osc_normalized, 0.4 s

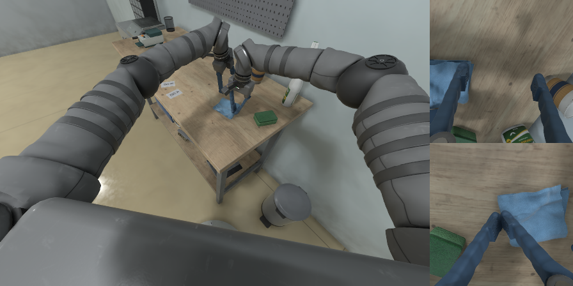R 634 -1 934, 2 3 -100, 46 89 4, 0. L 785 60 987, 34 -17 -93, 85 -38 38, 105. Camera 91 12 1416, 57 9 -82, 16 -99 0

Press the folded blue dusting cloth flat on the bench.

[0.026, 0.046, -0.103, -0.008, 0.005, 0.000, 1.00, 0.000, 0.000, 0.000, 0.000, 0.000, 0.000, -0.70]
